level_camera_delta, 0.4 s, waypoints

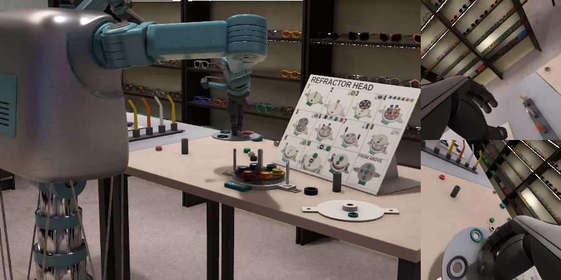R 72 354 1821, 0 100 0, 18 0 98, 18, tips 14 29 124, 24 62 125, 6 63 125. L -265 145 2310, 0 100 0, -58 0 -82, 36, tips 15 -21 125, 24 -72 125, 6 -73 125. Base. Camera 1340, 0 21 98, 100 0 0

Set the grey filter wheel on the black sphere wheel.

R524494467500554500485t502519494i498490496m500490496 L500500500500500500501t500500500i500500500m500501500 B500500500
